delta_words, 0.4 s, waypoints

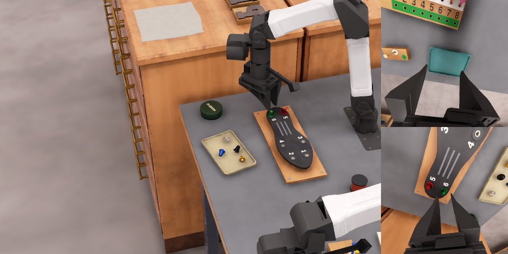R 169 1189 1448, 0 100 -1, -66 -1 -75, 28. L 207 1160 780, -1 100 4, 20 4 -98, 75. Camera 2048, -4 66 75, 100 6 0

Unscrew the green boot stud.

R left 1 down 32 away 2 tipaway 1 L right 0 tipaway 0
